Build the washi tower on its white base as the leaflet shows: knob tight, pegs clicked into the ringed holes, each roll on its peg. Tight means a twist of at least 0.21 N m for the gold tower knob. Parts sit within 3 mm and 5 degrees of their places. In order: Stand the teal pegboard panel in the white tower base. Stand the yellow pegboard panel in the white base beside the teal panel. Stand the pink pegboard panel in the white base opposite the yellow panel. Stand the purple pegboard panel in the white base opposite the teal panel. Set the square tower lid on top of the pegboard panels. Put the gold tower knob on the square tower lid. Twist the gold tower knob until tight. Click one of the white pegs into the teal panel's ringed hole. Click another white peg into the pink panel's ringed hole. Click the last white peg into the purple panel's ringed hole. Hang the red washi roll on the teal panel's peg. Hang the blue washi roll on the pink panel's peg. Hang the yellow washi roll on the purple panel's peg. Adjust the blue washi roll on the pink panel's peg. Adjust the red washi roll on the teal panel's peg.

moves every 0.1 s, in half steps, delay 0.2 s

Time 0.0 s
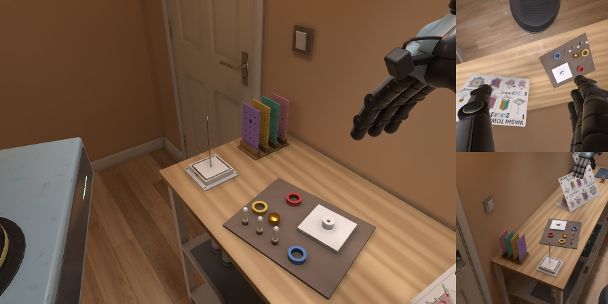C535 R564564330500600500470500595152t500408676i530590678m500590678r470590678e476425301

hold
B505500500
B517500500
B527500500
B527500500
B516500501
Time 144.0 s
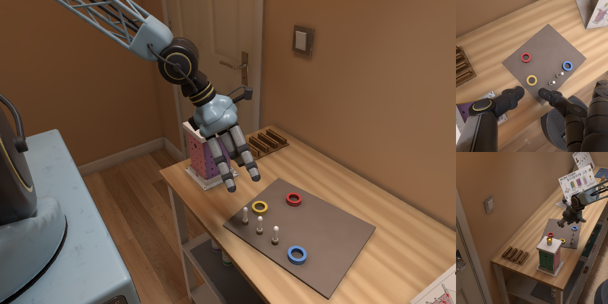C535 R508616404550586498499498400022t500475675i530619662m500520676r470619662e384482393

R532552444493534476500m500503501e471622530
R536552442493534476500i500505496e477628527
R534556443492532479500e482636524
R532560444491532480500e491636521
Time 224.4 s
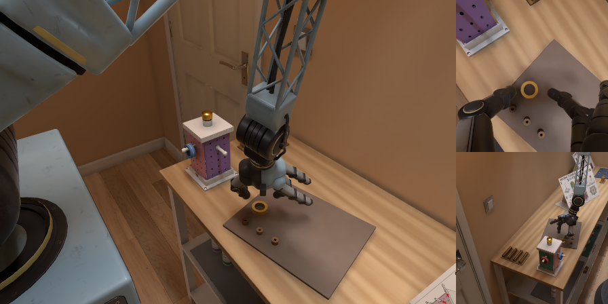C535 R519648404505593537600496495062t500456676i530624657m500541678r470622660e523470354

R498528501t500502500i500501500m500498500r500503497
R498524501t500503500i500500501m500496500r500503497
R500524500t500501500i500501499m500502500r500505496
R502520499m500501500
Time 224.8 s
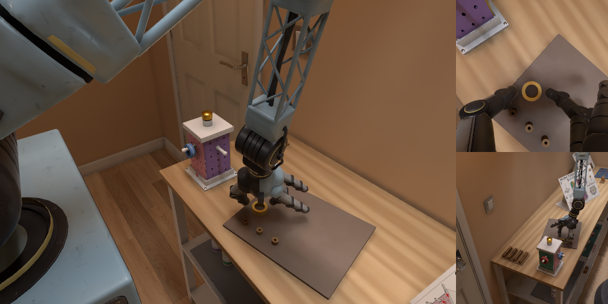C535 R518655404505593537600497494053t500460675i530624658m500536678r470621661e527477357

R501514497
hold
hold
R500502500t500503500m500497500
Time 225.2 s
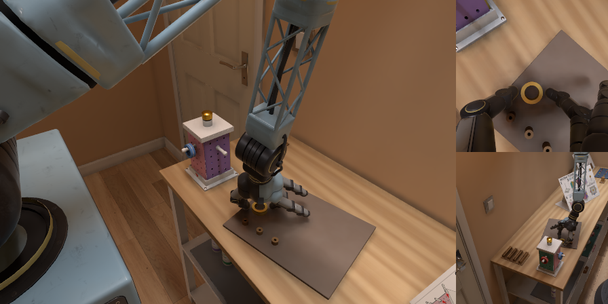C535 R518659404505593537600497494053t500461676i530624657m500537678r470624657e528481358

Rt500506500m500493500
Rt500510500m500490500
Rt500511500m500489500
Rt500511500m500496500
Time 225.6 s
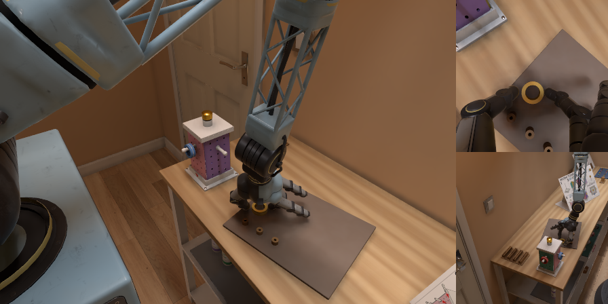C535 R518659404504593537600498494048t500462676i530624657m500533678r470625656e529481358

Rt500501499r500499501
Rt500504498i500496503m500492497r500496504
Rt500508497i500493506m500486495r500493506
Rt500510497i500493506m500486495r500493506
Rt500511498i500492506m500487497r500492506
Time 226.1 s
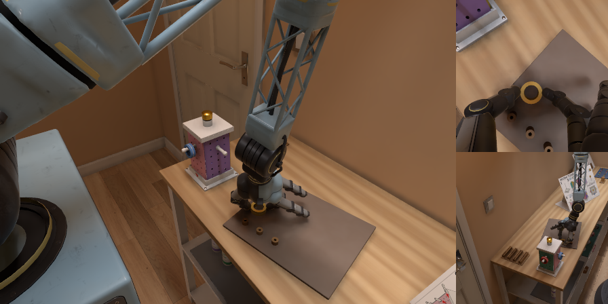C535 R518659404504593537600498494041t500465676i530624658m500530678r470624657e529481358

Ri500492506m500488497r500492506
Ri500492506r500492506
Ri500492505r500492505
R503496501i500492505r500492505
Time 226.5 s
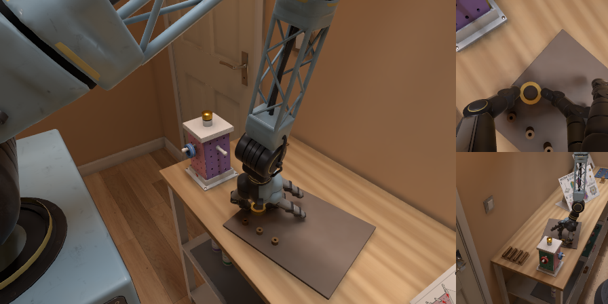C535 R518659404504593537600498494039t500465676i530614665m500527677r470615665e529481358

R502486499i500492505r500492505
R498474501497506499500i500492505r500492505
R497462502491514501500t500508498i500493504m500489497r500493504
R496464505487522501500t500507498i500496502m500491498
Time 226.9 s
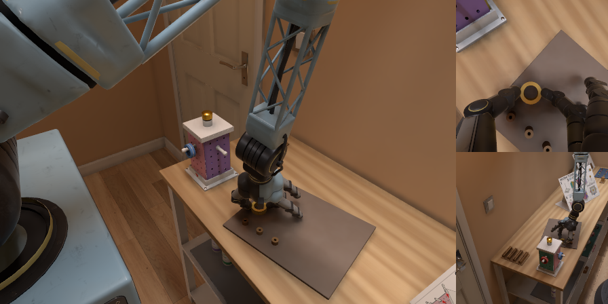C535 R518658404504593537600498494038t500466676i530605671m500528677r470606671e528480357

R497474506481528504500t500508498m500489497
R497482506480532505500t500509498i500499500m500488497r500498501
R495482507478532506500t500510497i500498500m500487496
R493482508478534506500i500498501
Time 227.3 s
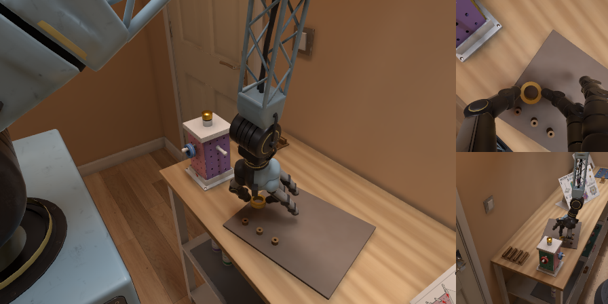C535 R518651404508596528598498480039t500466676i530599675m500528678r470599675e516471364

R494482510477536509500i500497501r500499500
R496484509476540511500t500509498
R497482511474546515500e414502559
R495478512473552520500m500486496r500497501e434510550
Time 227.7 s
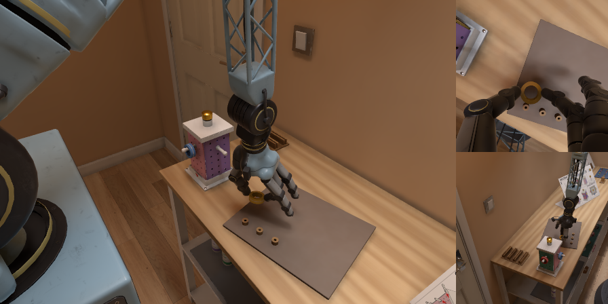C535 R517648405507599511590498456038t500467675i530597676m500528678r470598675e498466376

R495478512472554523500e459518540
R495480512474554527500e485526530
R496482509476554530500
R496484509480556533500
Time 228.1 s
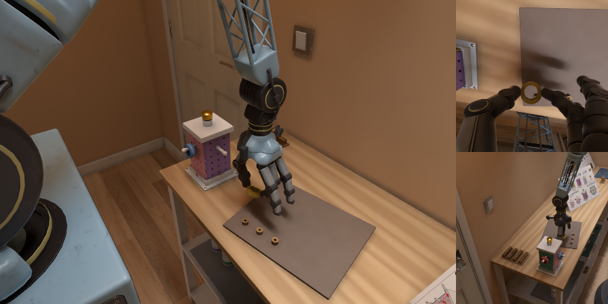C535 R515643407494600493568499427038t500466676i530595676m500528678r470596676e485467386

R496484509485556534500
R495486507489556537500
R495486507493556536500
R495488507497556539500
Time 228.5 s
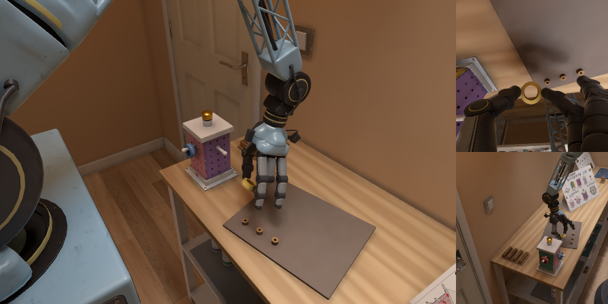C535 R513640409468594486534498406038t500466676i530595676m500528678r470595676e490473387

R493488508501556538500
R492488507506556538500
R490490506508556537500
R491490508512556537500
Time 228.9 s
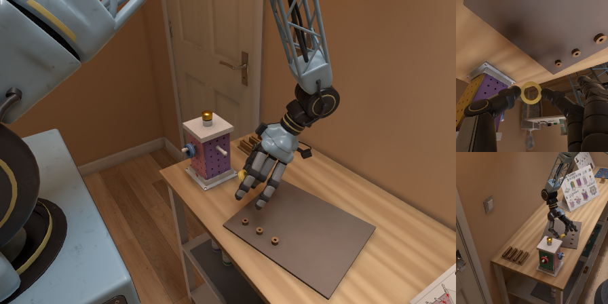C535 R511637411442581501494498400038t500466676i530595676m500528678r470595676e504478381

R489492509517556534500
R488494507521558532500
R484494509523558533500
R482494513524554530500
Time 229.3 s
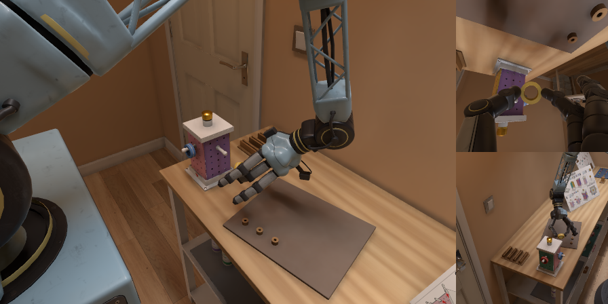C535 R508634414430564533456499410038t500466676i530595676m500528678r470595676e520482369

R481496518520546523500e557540444
R478496522516534516500e538534466
R477498525509518508500
R484500523
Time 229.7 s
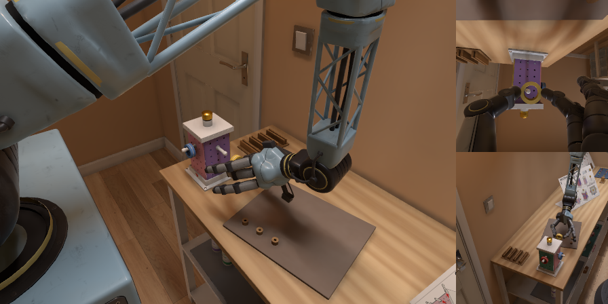C535 R504633418439543566426498433038t500466676i530595676m500528678r470595676e535488355

R488502516t500508498m500489497
R492500509t500505499m500493498
R496500505t500504499i500503499m500495499r500503499
Ri500505498r500505498
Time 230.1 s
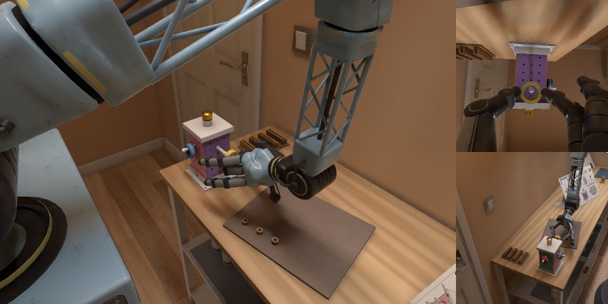C535 R501633423443538572421498439038t500466676i530595676m500528678r470595676e537491354

Rt500505499i500504498m500493498
R500498500t500506499i500500499m500490498r500500499
Rt500507498i500498501m500489497r500498501
Rt500508498i500497501m500487496r500497501
